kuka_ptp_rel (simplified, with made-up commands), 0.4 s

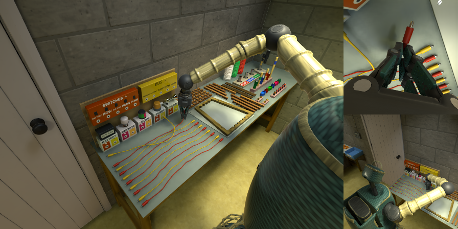R joints 111 31 51 101 -75 -60 101, 744 -117 66, -2 1 -100, -67 -74 0, 5. Torso joints 621. Camera 100 458 762, 63 -46 -63, -59 -81 1

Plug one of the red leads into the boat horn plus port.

PTP_REL {A1 -2.11, A2 -0.38, A3 2.96, A4 -2.12, A5 -0.79, A6 -2.87, A7 -30.81}
GRIP(0.0)
